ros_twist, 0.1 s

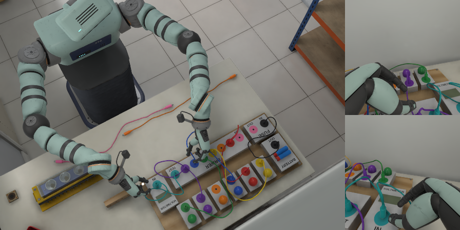R 801 -74 924, 9 64 -76, 98 -17 -2, 9, tips 14 24 104, 13 55 105, 6 36 56. L 806 108 989, 11 -62 -78, -98 -18 0, 11, tips 13 -23 104, 13 -56 105, 5 -37 63. Base. Camera 1077 -110 2180, -34 18 -92, 50 87 -1

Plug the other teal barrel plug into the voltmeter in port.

right_twist: {linear: {x: 0.001, y: -0.018, z: 0.080}, angular: {x: 0.00, y: 0.00, z: 0.00}}
right_gripper: {position: 0.009}
right_thumb: {thumb_x: 0.000, thumb_y: 0.000, thumb_z: 0.000}
right_index: {index_x: 0.000, index_y: 0.000, index_z: 0.000}
right_middle: {middle_x: 0.000, middle_y: 0.000, middle_z: 0.000}
left_twist: {linear: {x: 0.000, y: 0.000, z: 0.000}, angular: {x: 0.00, y: 0.00, z: 0.00}}
left_gripper: {position: 0.011}
left_thumb: {thumb_x: 0.000, thumb_y: 0.000, thumb_z: 0.000}
left_index: {index_x: 0.000, index_y: 0.000, index_z: 0.000}
left_middle: {middle_x: 0.000, middle_y: 0.000, middle_z: 0.000}
cmd_vel: {linear: {x: 0.000, y: 0.000}, angular: {z: 0.00}}
